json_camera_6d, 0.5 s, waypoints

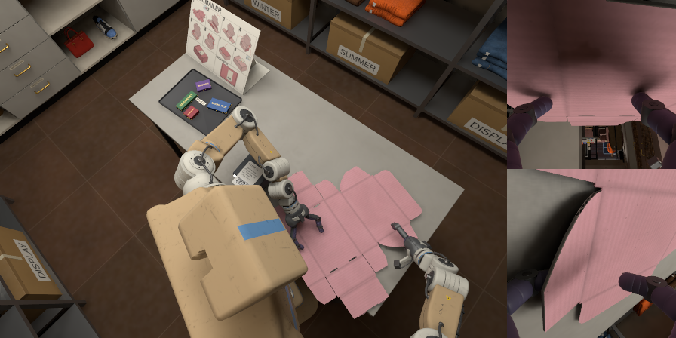R 516 231 1050, -4 -25 97, -55 -80 -23, 48, tips 0 -33 132, 0 32 131. L 211 253 1080, 50 78 37, 79 -59 18, 79, tips 0 49 147, 0 -47 147. Base. Camera 1125, -9 -40 -91
{"right": {"position": [0.516, 0.231, 1.050], "rotation": [-0.833, 0.543, 0.107, -0.552, -0.801, -0.234], "gripper": 0.048, "thumb": [0.000, -0.033, 0.132], "index": [0.000, 0.032, 0.131]}, "left": {"position": [0.211, 0.253, 1.080], "rotation": [-0.361, -0.197, 0.911, 0.786, -0.590, 0.184], "gripper": 0.079, "thumb": [0.000, 0.049, 0.147], "index": [0.000, -0.047, 0.147]}, "base": [0.000, 0.000, 0.000]}

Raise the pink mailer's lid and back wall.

{"right": {"position": [0.486, 0.213, 1.033], "rotation": [-0.835, 0.539, 0.110, -0.506, -0.676, -0.536], "gripper": 0.049, "thumb": [0.000, -0.033, 0.132], "index": [0.000, 0.032, 0.131]}, "left": {"position": [0.210, 0.258, 1.091], "rotation": [-0.360, -0.196, 0.912, 0.786, -0.590, 0.184], "gripper": 0.079, "thumb": [0.000, 0.048, 0.146], "index": [0.000, -0.047, 0.147]}, "base": [0.000, 0.000, 0.000]}
